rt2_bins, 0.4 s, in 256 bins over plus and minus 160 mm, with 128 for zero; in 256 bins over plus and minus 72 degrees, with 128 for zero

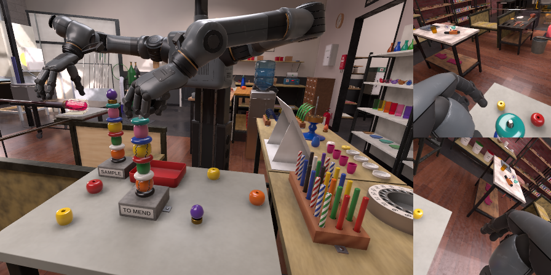R 552 -249 308, 0 0 -100, 100 0 0, 96, tips 17 -13 122, 29 106 123, 6 107 125, -18 107 121. L 606 139 294, -22 -45 -87, -94 35 6, 36, tips 17 -10 123, 27 -82 125, 6 -43 75, -13 -40 67. Camera 1006 491 401, -86 -40 -31, -43 90 3

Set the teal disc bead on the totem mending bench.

0 128 128 128 128 128 128 0 128 128 128 128 128 128 128 128 128 128 128 128 118 110 112 128 128 128 163 128 127 128 128 129 128 128 128 128 128 128 128
